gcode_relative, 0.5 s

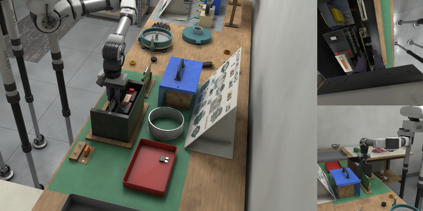R 600 -59 98, 0 0 -100, -97 -22 0, 21. Base. Camera 1191 -964 967, -30 71 -64, 90 44 7

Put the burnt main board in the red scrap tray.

G91 G1 X0.0 Y0.0 Z10.0 A0.0 B0.0 C0.0 S0.0
